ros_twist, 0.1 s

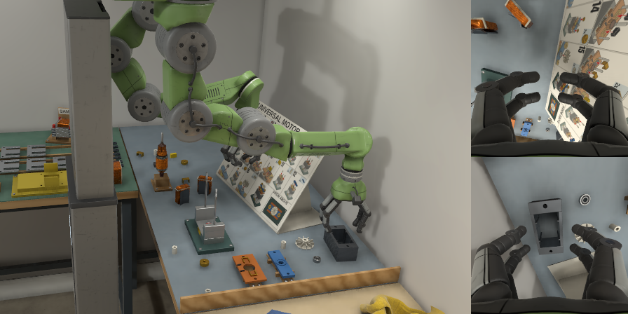R 555 -178 882, 0 0 -100, -98 20 0, 71, tips 18 -44 146, 18 44 147, -18 44 147, -18 -43 147. L 355 139 940, 0 0 -100, 95 30 0, 28, tips 18 22 130, 18 -22 131, -18 -22 131, -18 22 131. Base. Camera -195 -1389 1703, 30 86 -42, 95 -30 7

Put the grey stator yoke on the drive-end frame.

right_twist: {linear: {x: 0.002, y: 0.008, z: -0.014}, angular: {x: 0.00, y: 0.03, z: 0.14}}
right_gripper: {position: 0.072}
right_thumb: {thumb_x: 0.000, thumb_y: 0.000, thumb_z: 0.000}
right_index: {index_x: 0.000, index_y: 0.000, index_z: 0.000}
right_middle: {middle_x: 0.000, middle_y: 0.000, middle_z: 0.000}
right_ring: {ring_x: 0.000, ring_y: 0.000, ring_z: 0.000}
left_twist: {linear: {x: 0.000, y: 0.000, z: 0.000}, angular: {x: 0.00, y: 0.00, z: 0.00}}
left_gripper: {position: 0.028}
left_thumb: {thumb_x: 0.000, thumb_y: 0.000, thumb_z: 0.000}
left_index: {index_x: 0.000, index_y: 0.000, index_z: 0.000}
left_middle: {middle_x: 0.000, middle_y: 0.000, middle_z: 0.000}
left_ring: {ring_x: 0.000, ring_y: 0.000, ring_z: 0.000}
cmd_vel: {linear: {x: 0.000, y: 0.000}, angular: {z: 0.00}}
